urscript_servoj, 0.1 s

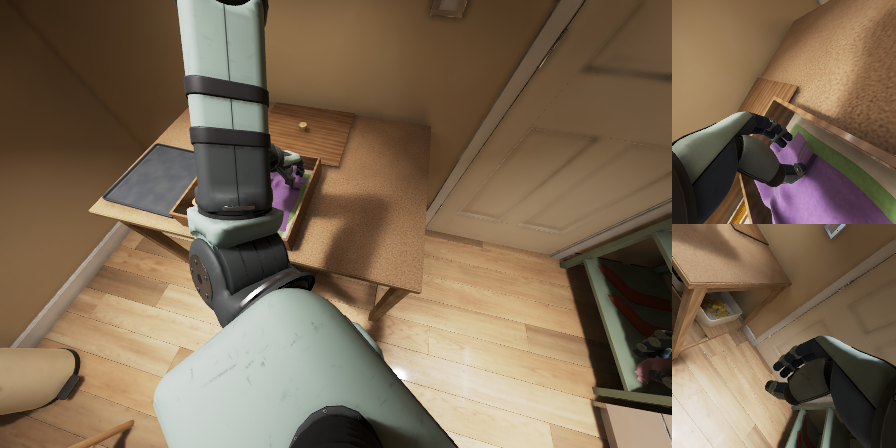R joints 134 74 68 117 64 -18 -83, 439 -271 175, 0 1 -100, 72 70 1, 15, tips 13 26 104, 18 53 105, 3 53 105, -11 53 102. L joints 148 25 -65 133 -45 18 -43, 310 475 52, 0 0 -100, -93 -36 0, 34, tips 12 -16 104, 20 -63 105, 6 -63 105, -8 -34 55. Torso joints 629. Base. Head 48 60. Camera 97 50 566, 33 38 -86, 75 -67 0
servoj([2.3328, 1.2979, 1.1861, 2.0507, 1.1150, -0.3201, -1.4406]) # right
rq_move(208) # right
set_thumb([0.013, 0.026, 0.104]) # right
set_index([0.018, 0.053, 0.105]) # right
set_middle([0.003, 0.053, 0.105]) # right
set_ring([-0.011, 0.053, 0.102]) # right
servoj([2.5760, 0.4314, -1.1398, 2.3287, -0.7829, 0.3081, -0.7456]) # left
rq_move(149) # left
set_thumb([0.012, -0.016, 0.104]) # left
set_index([0.020, -0.063, 0.105]) # left
set_middle([0.006, -0.063, 0.105]) # left
set_ring([-0.008, -0.034, 0.055]) # left
set_torso([0.629])
set_base([0.000, 0.000, 0.0000])
set_head([0.8418, 1.0419])

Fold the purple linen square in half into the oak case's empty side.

rq_move(206) # right
set_thumb([0.013, 0.025, 0.104]) # right
set_index([0.018, 0.052, 0.105]) # right
set_middle([0.003, 0.054, 0.105]) # right
set_ring([-0.011, 0.054, 0.102]) # right
servoj([2.5469, 0.4058, -1.1016, 2.3549, -0.7385, 0.3797, -0.6421]) # left
set_thumb([0.013, -0.016, 0.104]) # left
set_index([0.019, -0.062, 0.105]) # left
